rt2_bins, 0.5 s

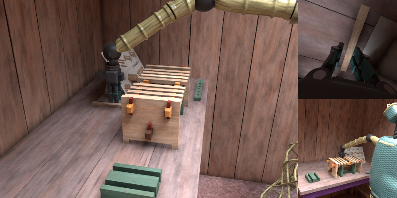R 982 -201 57, -1 0 -100, -4 -100 0, 31. Base. Camera 611 1066 621, 14 -91 -40, -99 -16 0

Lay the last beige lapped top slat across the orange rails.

0 128 121 107 128 128 128 184 128 128 128
